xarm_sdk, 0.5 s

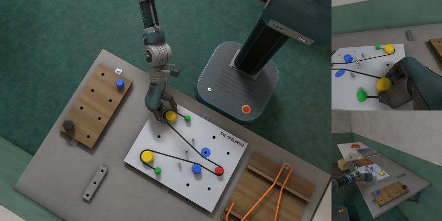R 447 -186 41, 15 68 -72, 98 -21 0, 22, tips 15 21 124, 14 71 125, 7 45 63, -10 42 56, -22 41 51. Base. Camera 622 -97 1184, -16 -9 -98, -50 87 0
arm.set_servo_cartesian([447.5, -185.8, 40.7, 179.7, -44.2, 77.9])
arm.set_gripper_position(192)
arm.move_thumb(15.0, 21.2, 124.2)
arm.move_index(14.5, 70.8, 125.5)
arm.move_middle(6.6, 44.9, 62.7)
arm.move_ring(-9.8, 42.3, 56.0)
arm.move_little(-21.9, 41.1, 51.4)
base.move(0.0, 0.0, 0.0)

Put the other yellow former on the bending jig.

arm.set_servo_cartesian([447.7, -185.8, 39.9, 179.9, -44.1, 77.8])
arm.set_gripper_position(230)
arm.move_thumb(15.0, 18.1, 124.1)
arm.move_index(14.4, 74.0, 125.4)
arm.move_middle(6.6, 45.0, 62.6)
arm.move_ring(-9.9, 42.4, 55.7)
arm.move_little(-21.4, 40.7, 51.6)
